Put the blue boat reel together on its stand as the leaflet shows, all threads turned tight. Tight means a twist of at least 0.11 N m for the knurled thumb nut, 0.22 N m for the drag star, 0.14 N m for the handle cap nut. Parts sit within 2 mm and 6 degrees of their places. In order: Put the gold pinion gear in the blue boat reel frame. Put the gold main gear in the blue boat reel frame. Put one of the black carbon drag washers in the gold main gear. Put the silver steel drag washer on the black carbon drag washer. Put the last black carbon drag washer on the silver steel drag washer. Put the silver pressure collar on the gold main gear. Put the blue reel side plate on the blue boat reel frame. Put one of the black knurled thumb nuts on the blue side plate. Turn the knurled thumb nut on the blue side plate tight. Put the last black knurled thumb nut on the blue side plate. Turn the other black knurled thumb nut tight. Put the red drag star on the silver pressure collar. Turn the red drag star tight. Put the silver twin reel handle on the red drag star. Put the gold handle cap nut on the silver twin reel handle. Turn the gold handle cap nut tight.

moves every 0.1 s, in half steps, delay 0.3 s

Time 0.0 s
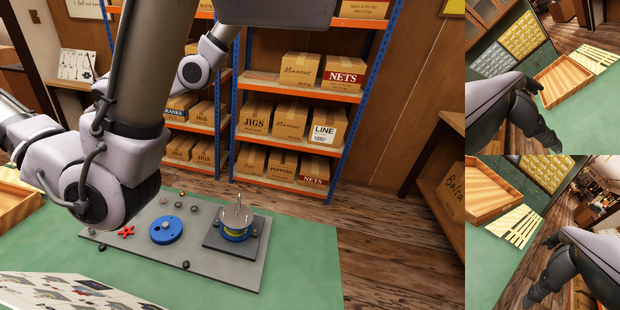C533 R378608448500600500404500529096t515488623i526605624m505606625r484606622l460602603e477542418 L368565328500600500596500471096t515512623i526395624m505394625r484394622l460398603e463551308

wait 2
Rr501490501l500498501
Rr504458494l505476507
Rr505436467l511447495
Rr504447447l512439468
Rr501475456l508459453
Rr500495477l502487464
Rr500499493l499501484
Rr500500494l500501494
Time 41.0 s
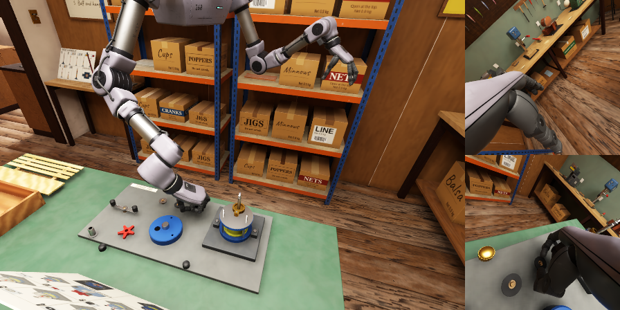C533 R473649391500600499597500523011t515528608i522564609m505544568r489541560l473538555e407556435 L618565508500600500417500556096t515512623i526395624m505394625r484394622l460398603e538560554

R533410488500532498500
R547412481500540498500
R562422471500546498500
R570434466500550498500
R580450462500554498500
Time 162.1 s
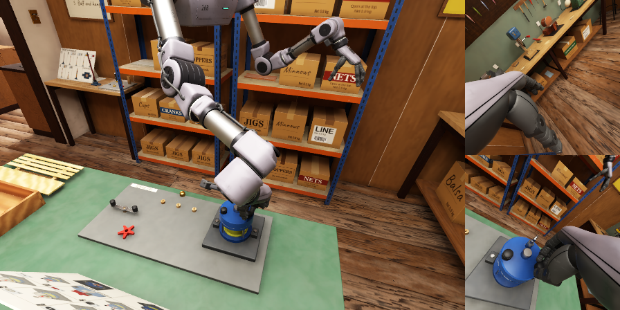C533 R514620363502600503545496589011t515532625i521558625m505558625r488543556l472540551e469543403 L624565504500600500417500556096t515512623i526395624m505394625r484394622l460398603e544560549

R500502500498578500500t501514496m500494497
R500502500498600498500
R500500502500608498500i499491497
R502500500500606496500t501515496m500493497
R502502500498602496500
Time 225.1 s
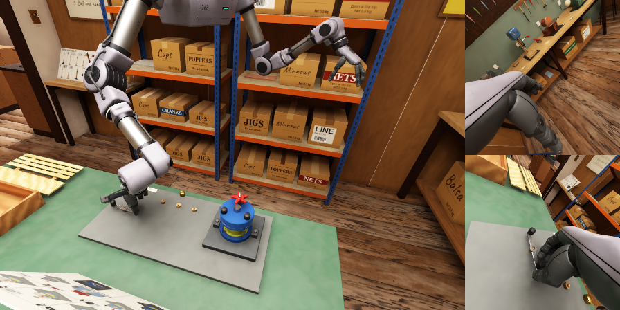C533 R425643386500600500445500584022t515529625i522566626m505566625r489540566l473537560e408551425 L624565504500600500417500556096t515512623i526395624m505394625r484394622l460398603e544560549

Rt500499500i500501500m500495500
Rt500504498i500498499m500498499
Rt501514495i500495497m500496497r500500498l500500498
Rt501518494i499492498m500495497r500500497
Rt502516495i499493498m500494497l500500497
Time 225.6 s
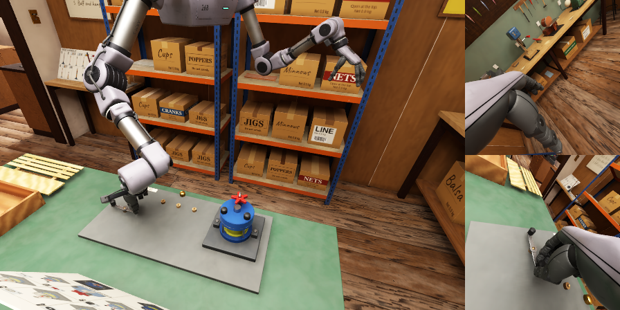C533 R425643386500600500445500584011t515534625i522560626m505560626r489540566l473537560e408551425 L624565504500600500417500556096t515512623i526395624m505394625r484394622l460398603e544560549

Rt502514495r500500497
Rm500493497r500500497l500500498
Rl500500498
Rt502514495i499492497r500500497l500500498
R500496500
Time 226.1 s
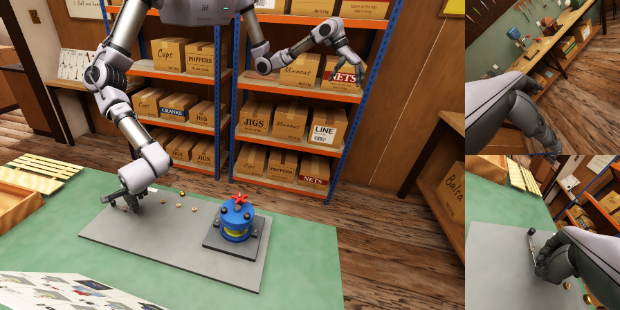C533 R425643386500600500445500584009t515536624i522560625m505560625r489540563l473538557e408551425 L624565504500600500417500556096t515512623i526395624m505394625r484394622l460398603e544560549

R500478500500502500500t502515495m500492497r500501497l500501498
R502454498500510500500l500501498
R510430495498532500500t502517494i499491497m500491496r500501498l500501498
R522416495500554500500t502519492i499490496r500501499l500501498
R540412496502570498500t503520492i499489496m500490495r500501499
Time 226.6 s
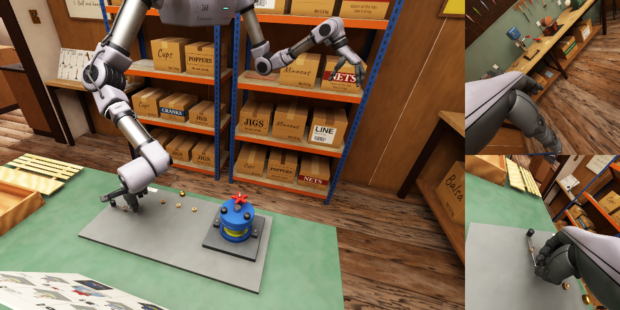C533 R425641386500600500446500584008t515536624i522560625m505560625r489540559l473538554e406550424 L624565504500600500417500556096t515512623i526395624m505394625r484394622l460398603e544560549

R556422495504576498500r500501499l500501499
R568432494504584498500t503519493r500501499l500501499
R575442490502586496500
R579450490502586496500
R583458491502584496500
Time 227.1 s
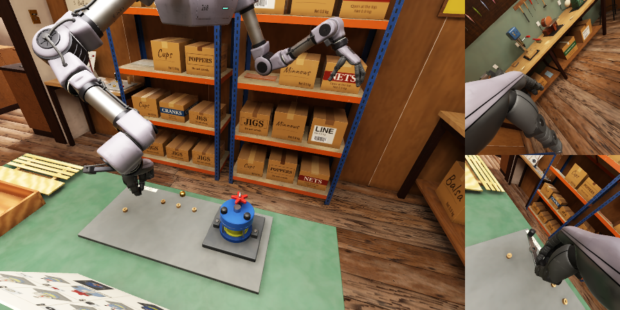C533 R433620385500600499492501600008t515537623i522560625m505560625r488542556l472539551e392527408 L624565504500600500417500556096t515512623i526395624m505394625r484394622l460398603e544560549

R587466491502586496500
R585474491502584496500
R577480490500576498500
R569484492500568498500
R560490493500558496500
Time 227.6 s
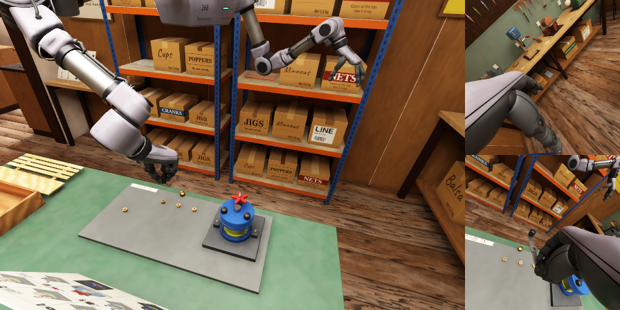C533 R455608383500600500566500575008t516537624i522560625m505559625r488543556l472540551e393502394 L624565504500600500417500556096t515512623i526395624m505394625r484394622l460398603e544560549

R556492495500554496500
R556492497498554496500
R560492495496558496500
R564496494496564498500
R573498490498576498500
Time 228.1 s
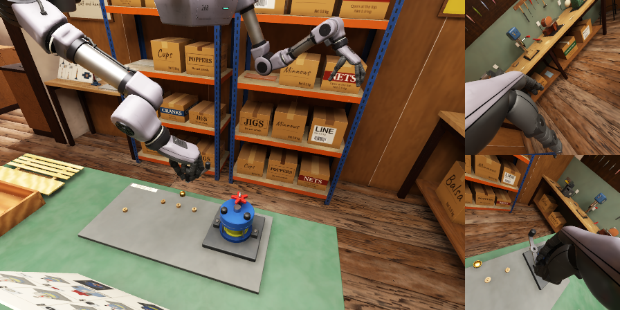C533 R472604381501600501597499523008t516537624i522560625m505559625r488543556l472540551e390504396 L624565504500600500417500556096t515512623i526395624m505394625r484394622l460398603e544560549

R573502490498582498500
R569506492496584498500
R556512495496580498500
R542518498498572500500
R524516499498552502500
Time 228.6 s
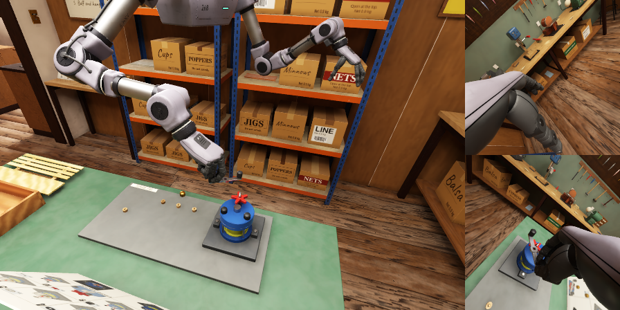C533 R488603380502600499595498468008t516537624i522560625m505559625r488543556l472540551e396545428 L624565504500600500417500556096t515512623i526395624m505394625r484394622l460398603e544560549

R510510499498528502500
R502504500t501519493
R500500500498502500500
hold
R500500500
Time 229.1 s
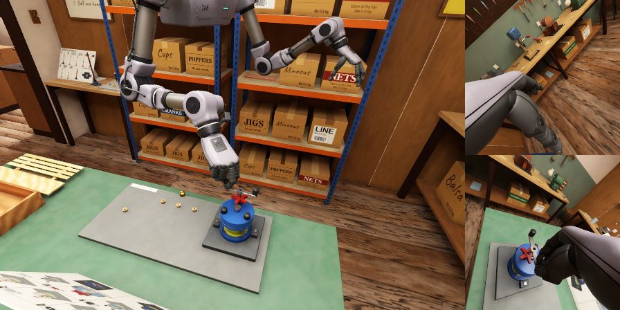C533 R499606379501600498559498419008t516537624i522560625m505559625r488543556l472540551e421564451 L624565504500600500417500556096t515512623i526395624m505394625r484394622l460398603e544560549

R498502498500498498500
R498502498500496494500
R498504500500494492500
R498504502501494490500
R498502502500496492500
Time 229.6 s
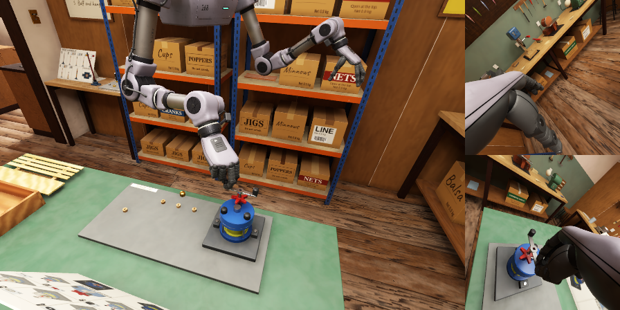C533 R499607379501600497558497418008t515537624i522560625m505559625r488543556l472540551e421564451 L624565504500600500417500556096t515512623i526395624m505394625r484394622l460398603e544560549

R498500500
hold
hold
hold
R498502500502500500500
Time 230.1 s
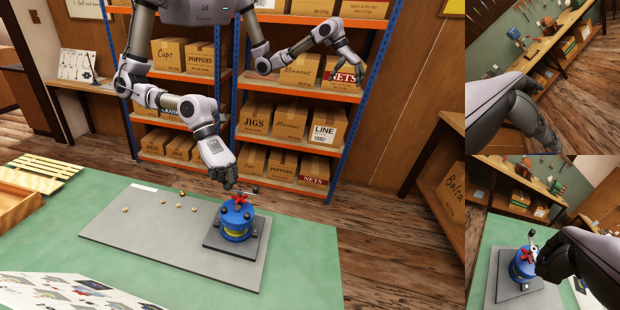C533 R499607379508600497560493421008t515537624i522560625m505559625r488543556l472540551e416562450 L624565504500600500417500556096t515512623i526395624m505394625r484394622l460398603e544560549

R498506500
R500512500
R500514502
R502514500500500498500
R500516500
R500514500
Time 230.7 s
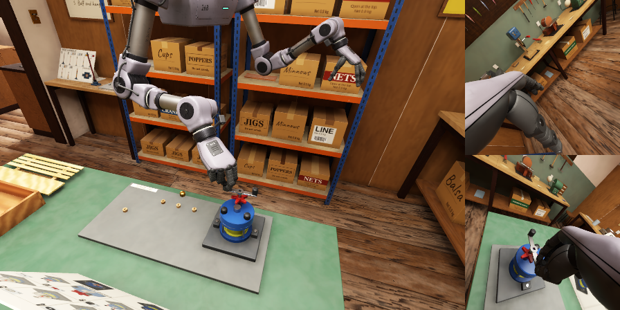C533 R499608379508600498560494421008t515537624i522560625m505559625r488543556l472540551e416562449 L624565504500600500417500556096t515512623i526395624m505394625r484394622l460398603e544560549

R500510500
hold
hold
hold
R500500500t501510497i500494498m500495498
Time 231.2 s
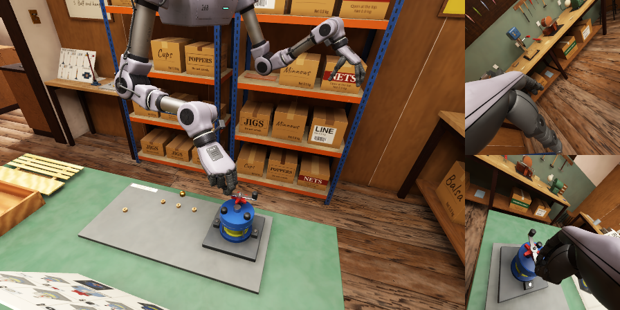C533 R499613379509600498560494421008t515537624i522560625m505559625r488543556l472540551e416562450 L624565504500600500417500556096t515512623i526395624m505394625r484394622l460398603e544560549

Rt500501500i500499500m500499500
Rt500499500i500501500m500501500
Ri500501500
Rt500500499i500501500m500501500
Rt500499500i500501500m500501500
Rt500496500i500504500m500505500
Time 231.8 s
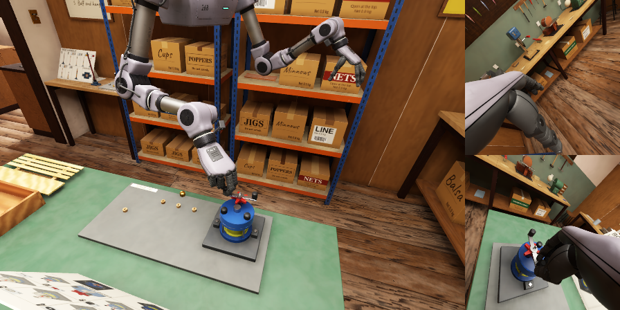C533 R499613379509600498560494421010t515535624i522561625m505560625r488543556l472540551e417562450 L624565504500600500417500556096t515512623i526395624m505394625r484394622l460398603e544560549

Rt500496500i500504500
Rt500496500r500500501l500500501
Rt500497500i500501500m500501500r500499505l500499504
Rm500499500l500499505
Rm500499500r500499505
